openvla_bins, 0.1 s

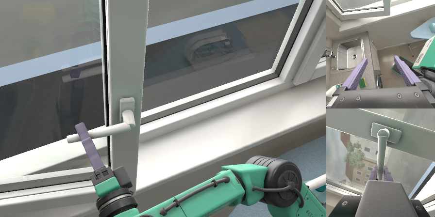R -152 46 779, -45 -80 39, 3 43 90, 17. L 42 469 565, -35 7 93, 92 -16 35, 80. Camera 2154, 8 -61 -79

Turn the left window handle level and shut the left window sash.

129 126 125 127 120 134 1 128 128 128 128 128 128 255
